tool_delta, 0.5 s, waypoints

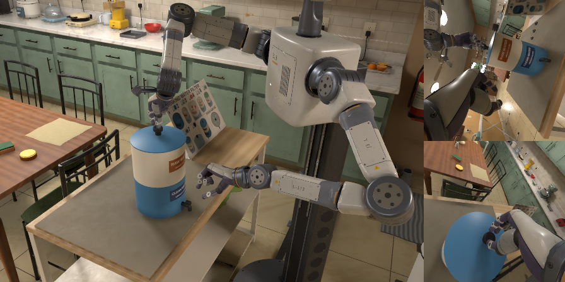R -182 599 1193, 0 100 0, -43 0 90, 21, tips 15 30 124, 24 64 126, 6 69 127, -10 41 66, -21 39 60. L -9 696 926, -67 74 -5, 45 35 -82, 13, tips 15 -28 124, 15 -67 126, 6 -44 74, -10 -40 66, -22 -39 59. Base. Camera 1776, 1 49 87, 100 -3 0

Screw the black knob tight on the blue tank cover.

R499500499500500369492t500502500i499498499m501493498r500500501l500500500 L501500499500500500501t500500500i500500499m500500500r500500500l500500500 B500500500
